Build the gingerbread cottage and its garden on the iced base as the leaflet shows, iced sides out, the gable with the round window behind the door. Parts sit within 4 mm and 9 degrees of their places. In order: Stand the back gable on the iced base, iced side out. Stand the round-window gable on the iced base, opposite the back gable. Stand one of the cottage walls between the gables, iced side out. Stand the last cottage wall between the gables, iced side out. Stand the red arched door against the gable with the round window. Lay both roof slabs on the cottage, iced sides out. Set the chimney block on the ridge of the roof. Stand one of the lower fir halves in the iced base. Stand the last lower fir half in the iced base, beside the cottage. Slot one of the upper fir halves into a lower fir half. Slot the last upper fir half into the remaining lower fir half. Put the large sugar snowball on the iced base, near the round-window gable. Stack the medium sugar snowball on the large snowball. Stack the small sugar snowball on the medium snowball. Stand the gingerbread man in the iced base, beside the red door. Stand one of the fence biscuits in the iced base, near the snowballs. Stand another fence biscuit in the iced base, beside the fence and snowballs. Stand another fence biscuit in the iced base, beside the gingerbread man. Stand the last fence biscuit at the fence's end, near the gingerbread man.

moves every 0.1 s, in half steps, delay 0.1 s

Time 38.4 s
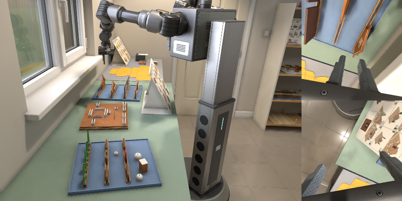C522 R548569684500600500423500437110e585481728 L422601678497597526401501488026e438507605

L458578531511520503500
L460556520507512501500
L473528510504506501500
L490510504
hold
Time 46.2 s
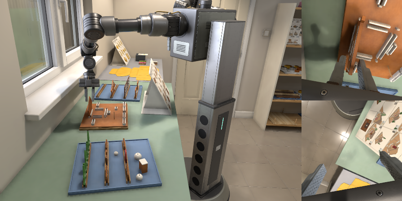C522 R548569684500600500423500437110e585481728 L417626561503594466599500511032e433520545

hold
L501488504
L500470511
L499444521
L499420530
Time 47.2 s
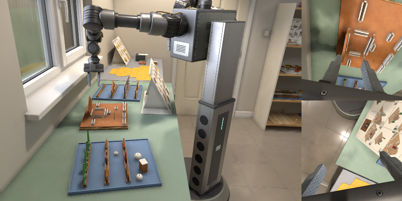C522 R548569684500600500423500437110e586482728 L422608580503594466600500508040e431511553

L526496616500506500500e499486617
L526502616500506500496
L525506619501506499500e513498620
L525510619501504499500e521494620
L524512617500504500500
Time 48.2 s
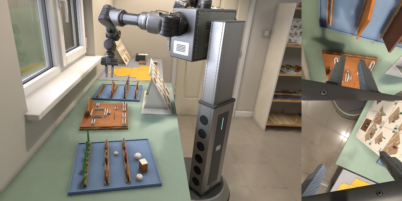C522 R548569684500600500423500437110e585481728 L434612638500594466600500499026e440511610

L517534582500504500500
L511528551
hold
L500504503
L497500497501500501500
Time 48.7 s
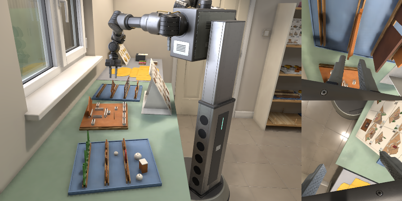C522 R548569684500600500423500437110e585481728 L437618653499594465600500497026e452519628

hold
L499502501
L499514501
L497530500
L497544500
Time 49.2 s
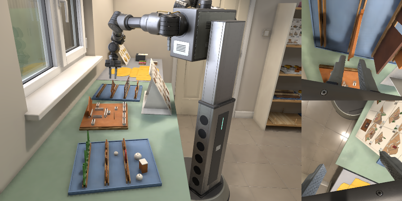C522 R548569684500600500423500437110e585481728 L437620653499594466600500497026e451520628

L499550501501500501500
L500540500
L500526500
L500512500
hold
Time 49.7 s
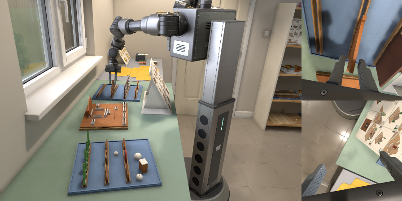C522 R548569684500600500423500437110e585481728 L436629653498594466600501497026e454527629

hold
L500500500500500500474
hold
hold
hold
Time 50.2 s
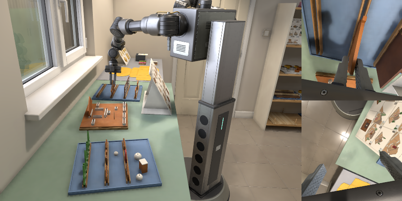C522 R548569684500600500423500437110e585481728 L436629653498594466600501497008e454528630

L500498500
hold
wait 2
L500474500
L500448492
L501436459500498500500
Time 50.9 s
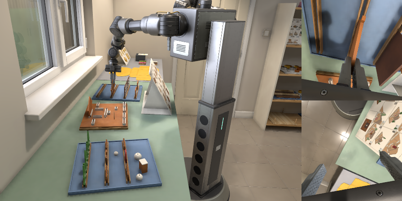C522 R548569684500600500423500437110e585481728 L436626653499594466600501497005e453527629

L503444421500496500500
L503458393500494497500e434448397
L504470380500494497500e439458388
L506480376499494499500e449468390
L506486378
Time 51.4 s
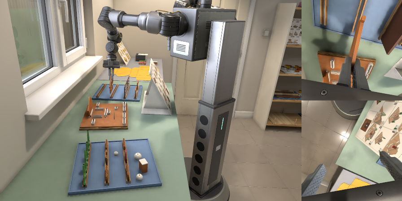C522 R548569684500600500423500437110e585481728 L437615631500594467600500501005e440513609

L506486378499494499500
L506494376499494499500
L506496376500494500500
L504500377500494500500
L504502377
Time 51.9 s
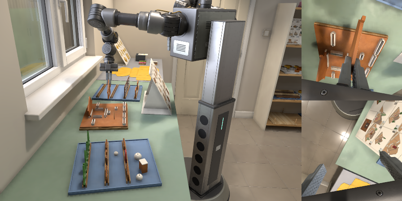C522 R548569684500600500423500437110e585481728 L438613601501594467600501505005e431510581

L506506378499494499500
L506510378
L504514383499494499500e514510387
L504522402
L503526429499496501500
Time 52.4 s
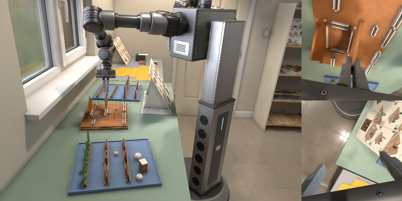C522 R548569684500600500423500437110e585481728 L439616571504594467600499510005e432512550

L501518462
L501506487
hold
hold
L500500500
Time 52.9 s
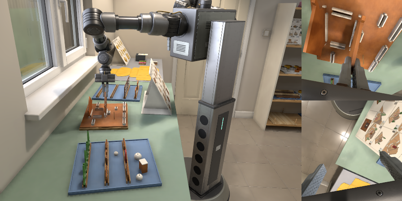C522 R548569684500600500423500437110e585481728 L439619564503594466599500511005e433515542

L499506499e500510494
L499514499501502499500e500516492
L499516499e501516496
L500514500e503516500
L501514501
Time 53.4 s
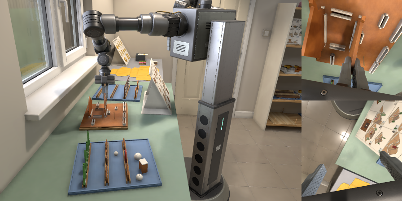C522 R548569684500600500423500437110e585481728 L439621564504594466599500510005e434517541

L501516501
L500518500
L500516500
L500512500
hold
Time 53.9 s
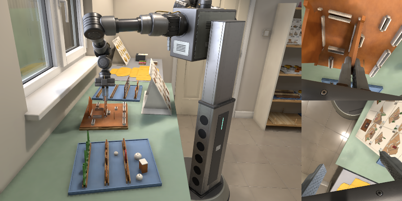C522 R548569684500600500423500437110e585481728 L439626564504594466599500510005e433520543

hold
L501502499500500500535
hold
hold
hold
hold
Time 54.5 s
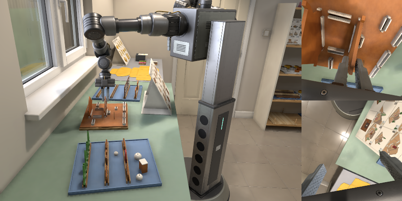C522 R548569684500600500423500437110e585481728 L439626564504594466600500510022e433520543

hold
L500496503
L500480508
L499458516
L497430525
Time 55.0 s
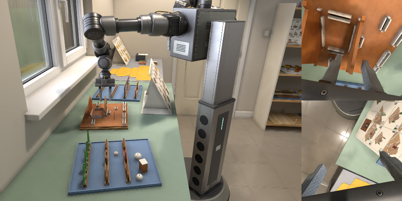C522 R548569684500600500423500437110e585481728 L439625564504594466599500510040e433520543

L501418538
L513434566503500500500
L528462593506502500497e484470575
L537486613508504500500
L540498616510504501497
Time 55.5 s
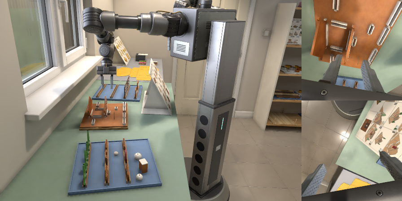C522 R548569684500600500423500437110e585481728 L441610577503595469600500510038e432513549

L541506617510504501500
L542510616511504500500
L541512615510504499500
L540512616510502499495
L540514616510502501500e514508602
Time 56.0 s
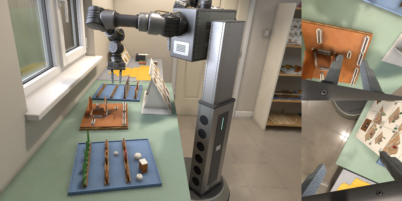C522 R548569684500600500423500437110e585481728 L451611606502597476600500506035e430512575

L540516613510504501500e520510599
L541518615511504500500e527512598
L541518615511504500496
L540522613511504500500
L540524613510504501500
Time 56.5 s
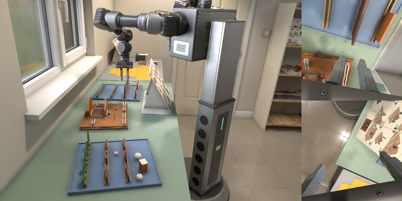C522 R548569684500600500423500437110e585481728 L461615635501599484600500503026e436515601

L540526613511504500500
L541526615511504500500
L538526612510502501500
L538528612510502501500
L538530612511504500500
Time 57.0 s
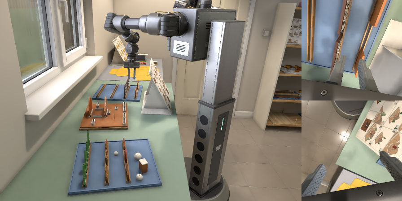C522 R548569684500600500423500437110e585481728 L471622663500600492600500500026e447522622

L537532607511504500500
L528534588510502501500
L521536564507502501500
L511524534
hold
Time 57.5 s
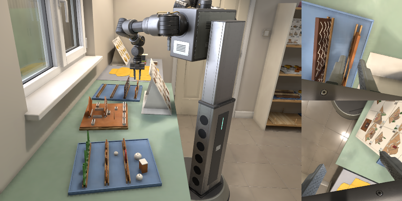C522 R548569684500600500423500437110e585481728 L480630687500600499600500498026e462530637

L497500500
hold
hold
L500522497
L500542497
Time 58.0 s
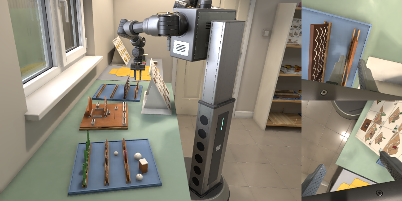C522 R548569684500600500423500437110e585481728 L480631688500600500600500498026e463531638

L499548496
L499536499
L500520500
hold
L500500500
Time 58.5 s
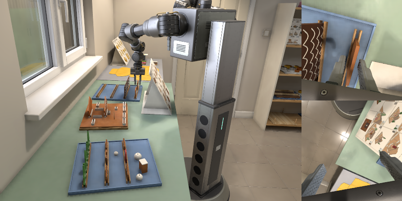C522 R548569684500600500423500437110e585481728 L480640688500600500600500497026e465537639

L499500499500500500474
L499500499
hold
hold
hold
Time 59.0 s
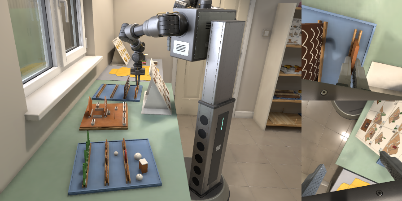C522 R548569684500600500423500437110e585481728 L480640688500600500600500497005e465537639

hold
L500476500e494476500
L499452496500498500500
L489428475500490500500
L479422448500478500500
L466422429500470500500
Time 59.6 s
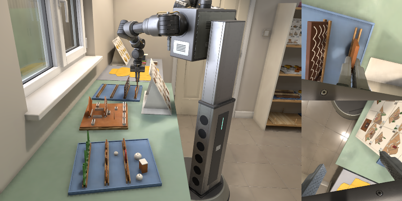C522 R548569684500600500423500437110e585481728 L479632686500600500600500500005e461530637

L462428419499466499500
L462434414499462499500
L460440410499460499500
L458454404499458499500
Re501500501 L455470398499456499500e449478404
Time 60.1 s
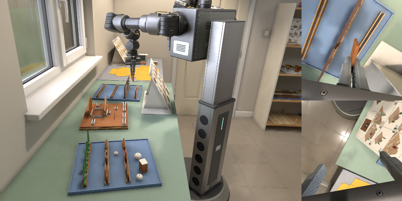C522 R548569684500600500423500437110e585481728 L470615666500600501596500529005e444520618

L453486394499454499500
L452494395499454499500
L450500394500454500500
L452504395499454501500
L455506395497454500500
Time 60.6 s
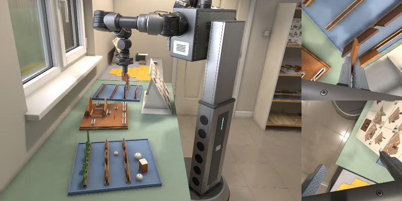C522 R548569684500600500423500437110e585481728 L458611641500600501577499563005e433517591

L455506395499454499500
L453506394500454500500e493500380
L452504395500454500500e500498384
L452504395500456500500e507498385
L453506394500454500500
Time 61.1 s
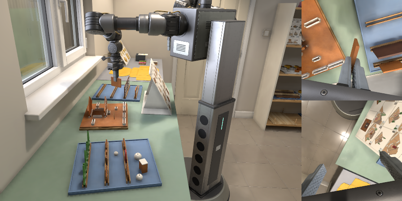C522 R548569684500600500423500437110e585481728 L447612615500600500547500589005e430518562

L453504394499454501500
L452504395499454501500
L453506397500454500500
L453510402500458500500
L456514419499466499500
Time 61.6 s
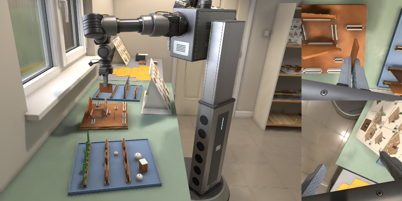C522 R548569684500600500423500437110e585481728 L435613589500600500508500600005e436519534

L462518445499476501500
L477512472499486501500
hold
L500500500
hold
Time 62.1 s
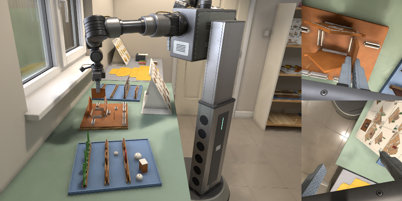C522 R548569684500600500423500437110e585481728 L427616576500600500489500599005e441520524

L500500500
L499502499
L499508499501500499500
L500512500
L501512501
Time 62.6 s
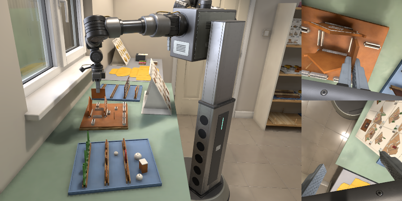C522 R548569684500600500423500437110e585481728 L427617576500600500489500599005e441520524

L501512501
L500512500
L500512500
L500510500
L500508500
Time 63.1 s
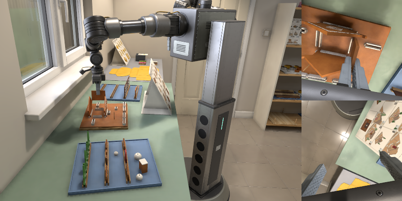C522 R548569684500600500423500437110e585481728 L427620576501600500490500599005e440521525

hold
hold
hold
L500520500
L500542500
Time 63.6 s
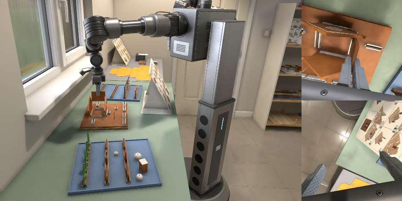C522 R548569684500600500423500437110e585481728 L427622576501600500489500599005e440521525

L501556499
L500552500e492512520
L500540500501500501500e493510518
L500526500e494504514
L501522499e497506508
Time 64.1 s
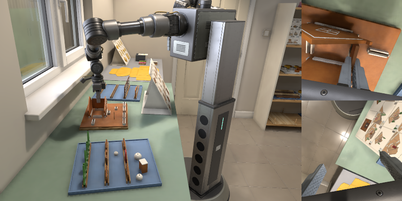C522 R548569684500600500423500437110e585481728 L427633576500600500489500599005e438524530

L501522501
hold
L500506500
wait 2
L500504500500500500519
hold
